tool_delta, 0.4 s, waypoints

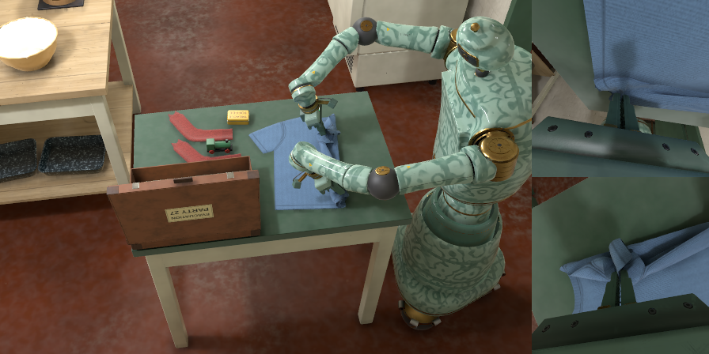R 172 1494 1455, 38 93 -2, -6 1 -100, 4. L 214 1505 1196, 60 80 0, 0 0 100, 3. Base. Camera 1542, -1 77 64, 100 2 0

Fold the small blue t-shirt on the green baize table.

R509499494500498500502 L493500500500502500497 B500500500
